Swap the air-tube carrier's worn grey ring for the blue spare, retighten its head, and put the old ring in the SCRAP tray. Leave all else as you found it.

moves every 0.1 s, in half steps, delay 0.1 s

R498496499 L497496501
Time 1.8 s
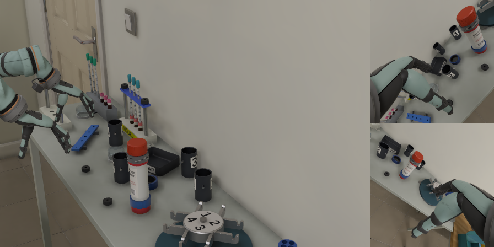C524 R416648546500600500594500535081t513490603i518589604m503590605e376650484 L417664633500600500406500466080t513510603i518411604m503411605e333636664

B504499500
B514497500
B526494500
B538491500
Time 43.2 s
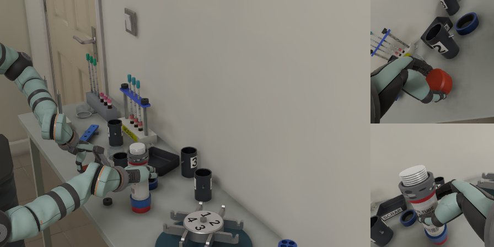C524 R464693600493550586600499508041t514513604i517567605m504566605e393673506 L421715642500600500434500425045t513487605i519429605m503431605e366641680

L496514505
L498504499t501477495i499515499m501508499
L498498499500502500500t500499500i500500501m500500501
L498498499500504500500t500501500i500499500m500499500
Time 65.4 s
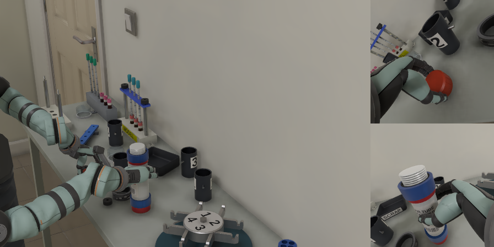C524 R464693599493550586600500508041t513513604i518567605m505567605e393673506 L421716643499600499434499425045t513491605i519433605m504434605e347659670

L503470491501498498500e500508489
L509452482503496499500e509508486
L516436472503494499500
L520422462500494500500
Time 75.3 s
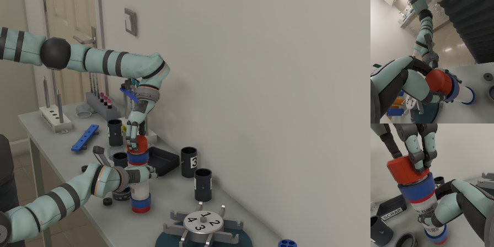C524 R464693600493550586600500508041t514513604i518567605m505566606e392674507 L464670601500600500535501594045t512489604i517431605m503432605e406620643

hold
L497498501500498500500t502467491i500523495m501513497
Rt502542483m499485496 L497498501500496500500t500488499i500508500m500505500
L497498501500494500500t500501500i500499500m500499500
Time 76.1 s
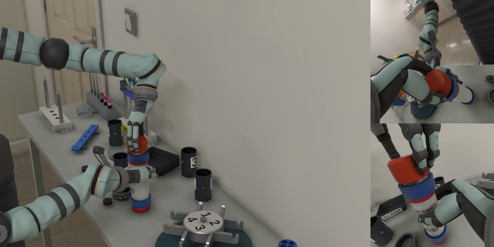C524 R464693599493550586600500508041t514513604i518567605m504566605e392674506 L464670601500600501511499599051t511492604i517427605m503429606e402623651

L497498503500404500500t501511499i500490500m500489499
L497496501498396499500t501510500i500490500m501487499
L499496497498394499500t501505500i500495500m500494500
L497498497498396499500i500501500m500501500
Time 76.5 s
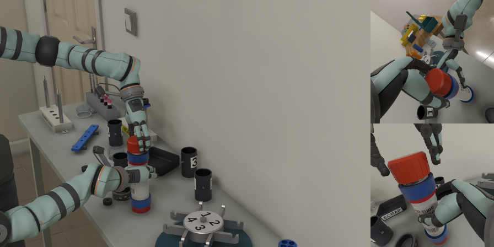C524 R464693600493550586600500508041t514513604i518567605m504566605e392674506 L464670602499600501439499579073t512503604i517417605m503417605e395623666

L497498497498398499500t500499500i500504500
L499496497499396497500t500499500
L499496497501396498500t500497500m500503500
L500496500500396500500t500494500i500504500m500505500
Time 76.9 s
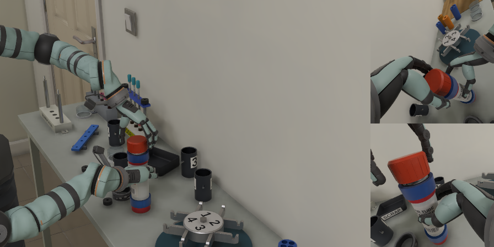C524 R464693599493550586600500508041t514513604i518567605m504566605e392674506 L463670601499600500401499514068t513501604i517421606m503421605e395624664

L501496498500394500500m500505500
L501496498503394499500t500495500i500504500m500505500
L498496499503398499500t500495500i500504500m500505500
L498498499502410501500t500495500i500504500m500505500
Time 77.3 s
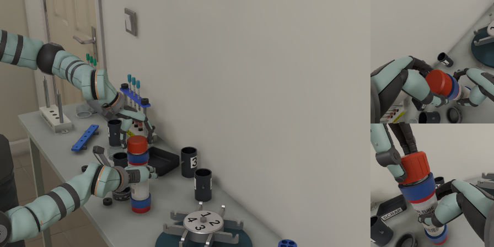C524 R464693599493550586600500508041t514513604i518567605m504566605e392674506 L464670601500600499420500440056t513495604i517426606m503427605e401628649

L498498499502424501500t500495500i500504500m500505500
L497498501502448501500t500500501i500504500m500505500
L497498501502474501500t500501500i500504500m500505500e510486478
L497498501502512501500i500504500m500499500e504482512
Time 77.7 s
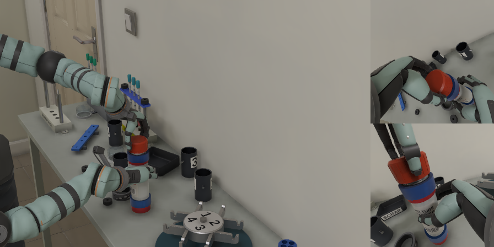C524 R464693599493550586600500508041t514513604i518567605m504566605e392674506 L464670601500600500450500413050t512494605i517430606m503432605e404627639

L497498501500548500500t501501500i501500500m501500500
L497498501499578502500t501484499i500509499m500505499
L497498503499600502500t502468494i500520496m500512497
L497498503498608499500t504458487i499528493m500515496
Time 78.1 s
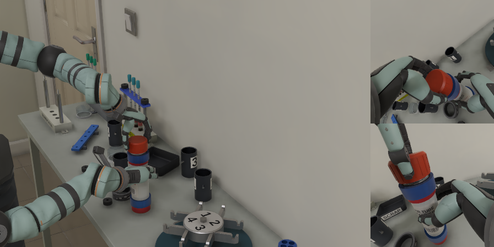C524 R464693599493550586600500508041t514513604i518567605m503566605e392673506 L464670601499600500413500451047t513491605i517431605m503433605e401627652

L497498501498610499500i499528493
L497498501500612500500t504458485i500531491m501518495
L497498501500612500500
Rt501542483i499472492m501485496 L497498501497610501500
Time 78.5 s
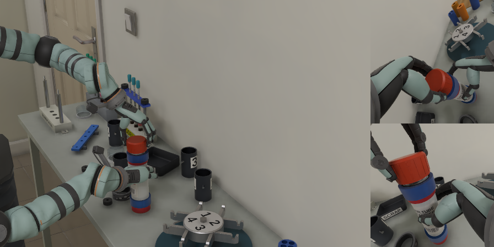C524 R464693599493550586600500508041t513512604i518566605m504566605e392673506 L463670602500600501409499542045t513490605i519431605m504433605e394623666

L498498499497610501500
L500498500499610502500
L501498503499610502500
L500498500499610502500
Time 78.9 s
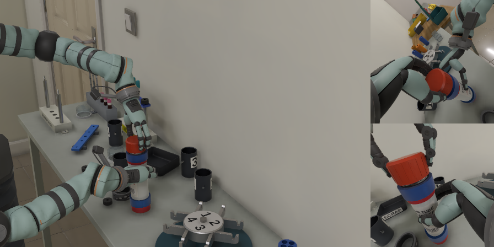C524 R464693600493550586600500508041t513512604i518566605m505566605e392673507 L464670602501600501460499592045t513490605i519431605m504433605e396622664

L498498499499608502500
L496498499499594502500
L496498499499574502500t503468492i498524495m500513497
L498498499502540501500t501488499i499508499m500505499
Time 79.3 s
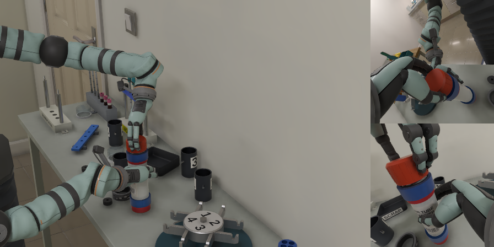C524 R464693600493550587600500508041t513512604i518566605m505566605e392673507 L464670601500600499532501595046t512490605i518431605m504433605e405620646

Lt501500500i500499500m500499500
L497496503502496501500t501501500i501499500
L497496503500486500500t501501500i501499500m500499500
L497498501500466500500t501502500i501499500m500499500
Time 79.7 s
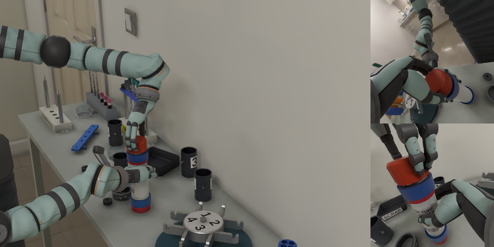C524 R464693600493550586600500508041t513512604i518566605m505566605e392673507 L464670601500600500527500596051t512492605i519428605m503430605e406619645

L497498501502444501500t501505499i500495500m500496500
L497498501500420500500t500509500i499489500m500489500
L497498501500402500500t500509500i499489500m500486499
L496496501498396499500t500505500i499495500m500491500
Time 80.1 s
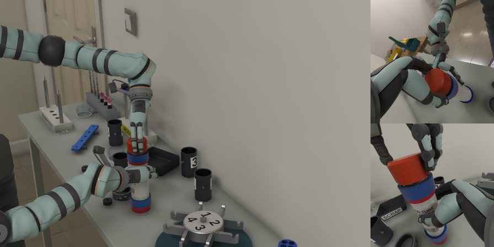C524 R464693600493550586600500508041t513512604i518566605m505566605e392673506 L464671602499600502465498594071t513501604i518417605m503418605e398622661

L496496499499396497500i499501500m500499500
L495496496499396497500i500504500m500504500
L498496495498398499500i500503500
L499496496498396499500
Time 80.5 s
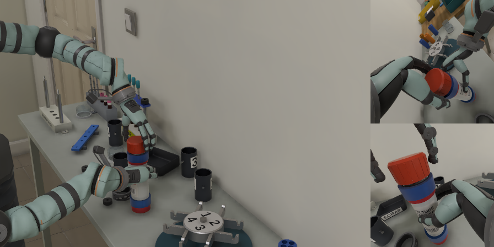C524 R464693599493550586600500508041t513512604i518566605m505566605e392673506 L463671602499600501414499551069t513502604i518420605m503420605e395618668

L499496497499394497500t500496500i500502500m500503500
L499496497501396498500t500494500i500504500m500505500
L500498500500396500500t500494500i500504500m500505500
Rt503543483 L500498500500396500500t500494500i500504500m500505500
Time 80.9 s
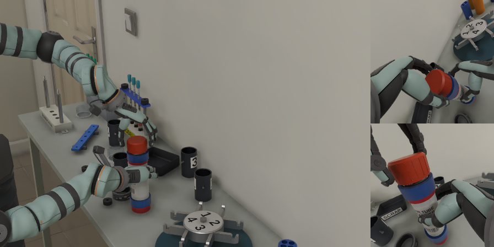C524 R464693600493550586600500508041t513512604i518566605m505566605e392673506 L464670601500600499403499475060t513497604i518424605m503424605e400622658

L498496499502396501500t500494500i500505500m500505500
L499496497502408501500t500495500m500505500
L499498497502424501500t500499500i500505500m500505500
L497498501502448501500t501500500i500505500m500505500
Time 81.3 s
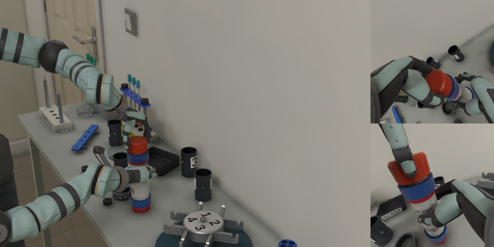C524 R464693599493550586600500508041t514512604i518566605m505566605e393673506 L464670601500600499441499419051t512493604i518429605m503430605e405623642

L497498501502474501500i500505500m500505500
L496498501502512501500t501492500m500501500
L496498501500548500500t502474496i499513498m500506499
L497498501500578500500t503459489i499523495m500511497
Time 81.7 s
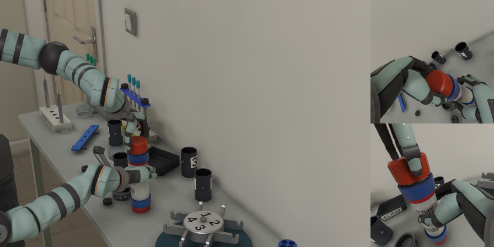C524 R464693599493550586600500508041t514512604i518566605m505566605e392673506 L464670601500600500431500428047t513491604i518431605m503432605e405623644

L497498503500600500500t503457486i499528493m500514496
L497498503500610500500t504457485i499530492m501517496e467492588
L497498503500612500500
L497498501497612501500t503457485
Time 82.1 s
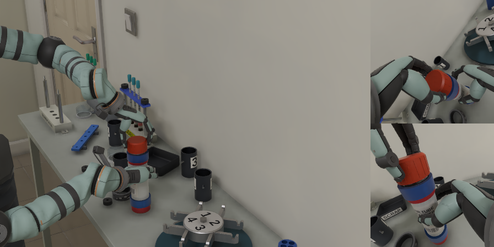C524 R464693599493550586600500508041t514512604i518566605m505566605e392673506 L463670601500600501400500491045t514490604i516431605m503433605e398622661

L497500501497610501500
L499500502499610502500
L501500504499610502500
L501500504497610501500
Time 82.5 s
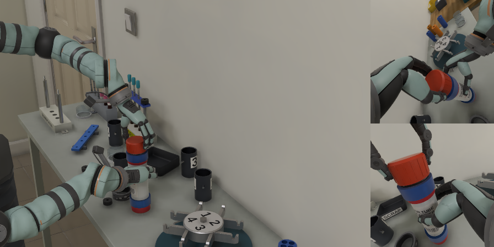C524 R464693600493550586600500508041t514512604i518566605m505566605e392673506 L463671602500600502434499575045t513490605i516431605m503433605e395618668

L501500503497610501500
L500500500497610501500
L498498499499608502500t501458484
L498498499499594502500
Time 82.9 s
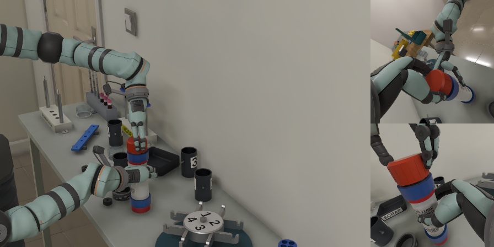C524 R464693600493550586600500508041t514512604i518566605m505566605e392674507 L464671602500600500509500600045t512490604i516431605m503432605e401621656

L498498499499574502500
L498498499500542500500
hold
hold
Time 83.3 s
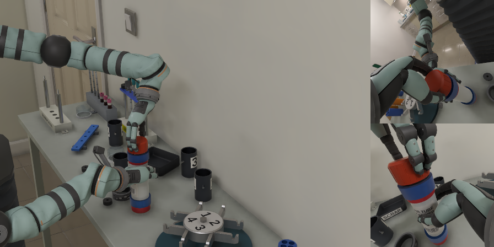C524 R464693599493550586600500508041t514512604i518566605m505566605e392674507 L464671601500600499534501594045t511489604i516431605m503432606e406618644

hold
Lt501477496i501516498m501509498
Lt501500500i500500501m500501500
L497498501502494501500t500501500i499499500m500499500
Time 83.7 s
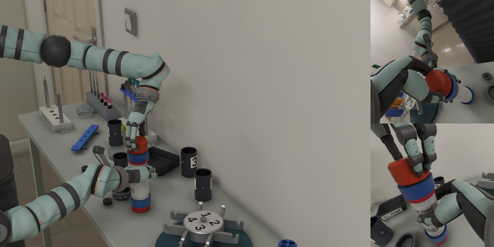C524 R464693600493550586600500508041t514512604i518566605m505566605e392674507 L464671601500600499534501594047t511490604i517430606m503431606e406618644

L497498501502486501500t500501500i499499500m500499500
L497498501500466500500t500502500i499499500m500499500
L499498502500444500500t500502500i500498500m500498500
L499498502500420500500t501509499i500492499m500493499
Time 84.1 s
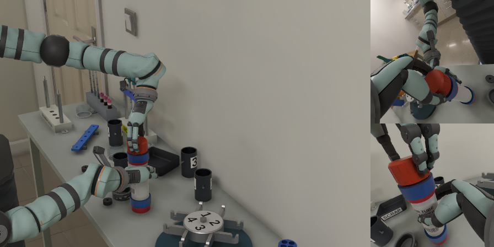C524 R464693599493550586600500508041t514512604i518566605m505566605e392673506 L464671602499600501503499600054t511493604i517426606m503427606e403620652

L497498501501402498500t502511500i501486499m500487499
L496496499499396497500t502508500i501489499m501491499
L496496499496396499500t501503500i501497500m501498500
L497496497498396499500i500504500
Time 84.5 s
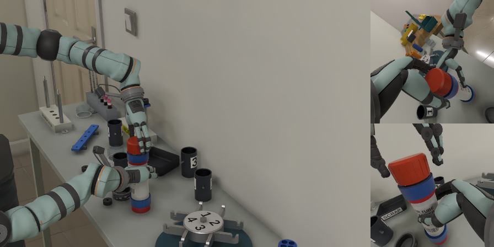C524 R464693599493550586600500508041t514512604i518566605m505566605e392673506 L464671602499600501432499573072t512502604i518415605m504418605e396618667

L495498496498396499500t500499500i500505500
L497496497498396499500i500504500
L499496497499396497500t500496500m500503500
L501496498501394498500t500494500i500506500m500505500
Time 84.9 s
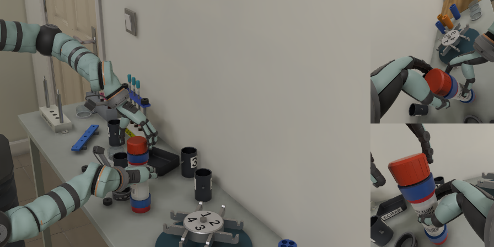C524 R464693599493550586600500508041t514512604i518566605m505566605e392673506 L463671602499600500401499514068t512501604i517420605m504420605e397618665

L501498498500394500500t500494500m500505500
L499498497500396500500t500494500i500505500m500505500e534504427
L498496499503398499500t500494500i500506500m500505500
L498496499502408501500t500494500i500506500m500505500
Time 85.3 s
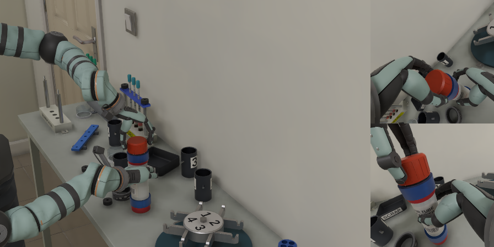C524 R464693599493550586600500508041t514512604i518566605m505566605e392673506 L464671601500600499426500433053t512493604i517428605m504427605e404619650

L498496499502424501500t500499500i500505500m500505500
L498498499502448501500i500505500m500505500
L498498499502474501500i501500500m500505500
L496498501502512501500i500499500m500505500
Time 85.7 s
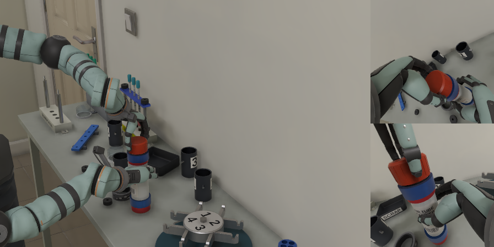C524 R464693599493550586600500508041t514512604i518566605m505566605e392673506 L464671601500600500449500414050t511494604i518430605m504432605e407618640

L495498502499548502500t502490500i500506500m500502500
L497498503499578502500t502473496i499517498m500507498
L497498503500600500500t503459489i499526494m500512497e471504581
L497498501498610499500t503457486i499529492m500514496
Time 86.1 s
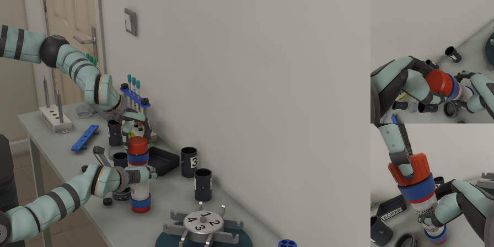C524 R464693599493550586600500508041t514512604i518566605m505566605e392673506 L464671601500600501408500460046t513490604i517431605m503433605e403620653

L497498501498612499500t503457485i500531491m501516495
L497498501500610500500
L497500501499610502500i499531491
L497500501497610501500m500517495
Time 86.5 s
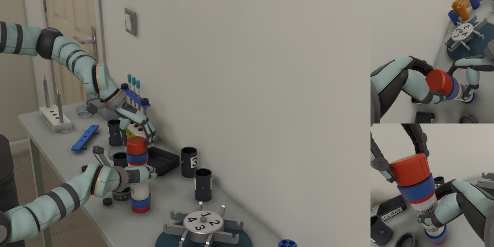C524 R464693599493550586600500508041t514512604i518566605m505566605e392674506 L463671601500600501405499532045t511490604i520431605m504432605e396618667

L499500502497606501500
L501500503499606502500
L501500503499608502500
L499500502497610501500
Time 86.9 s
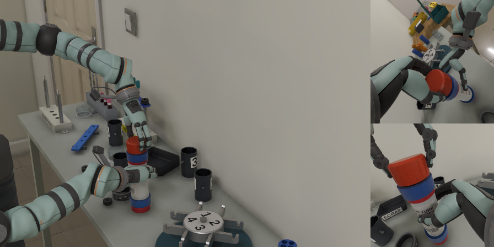C524 R464693600493550586600500508041t514512604i518566605m505566605e392674507 L464671602500600501458499591045t511490605i518431605m503433605e397618665

L498500499497608501500
L498498499499596502500
L498498499501576503500t503465490i499525494m500514496
L498498499502544501500t501486498i500510499m500505499
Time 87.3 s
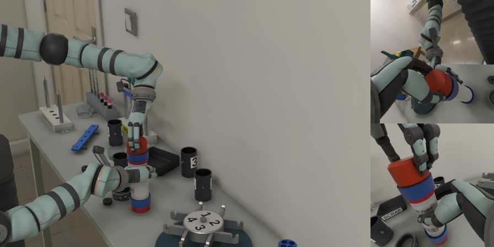C524 R464693600493550586600500508041t514512604i518566605m505566605e392674507 L464671602500600499528501596045t511490605i518431605m503432605e405618647

Lt500501500i500499500m500499500
L497498503500496500500t500501500i500499500
L497498503500488500500t500502500i500499500m500499500
L497498501500470500500t500502500i500499500m500499500
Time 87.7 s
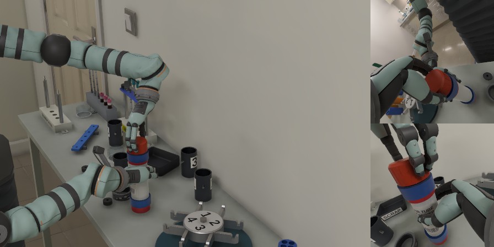C524 R464693600493550586600500508041t514512604i518566605m505566605e392674507 L464671602500600500531500595050t511492604i518428605m503430605e406618646

L498498499502446501500t501505500i500496500m500496500
L497498501500422500500t501509500i500490500m501490500e466502579
L497498501498404499500t501509500i499487500m501486500
L496496501498396499500t501506500i500493500m500492500
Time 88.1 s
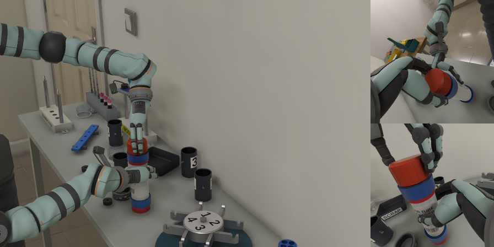C524 R464693599493550586600500508041t514512604i518566605m505566605e392673506 L464671602500600502477499597068t512500605i518418606m504420606e399618661

L496496499498394499500t501502500i500501500m500500499
L495496496498398499500i500505500m500504500
L496496494498402499500m500503500e499486508
L499496496498400499500t500499500
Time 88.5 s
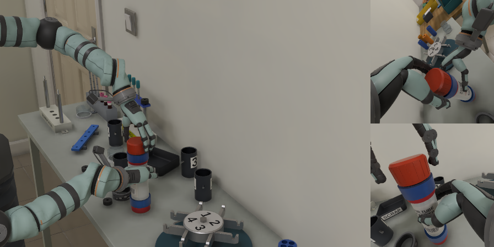C524 R464693599493550586600500508041t514512604i518566605m505566605e392673506 L463671602499600501411499546069t513502605i518420605m504420605e397612668

L501496498498396499500m500502500
L501496498499394497500t500495500i500504500m500505500
L500498500501394498500m500505500
L498498499503394499500t500495500i500504500m500505500
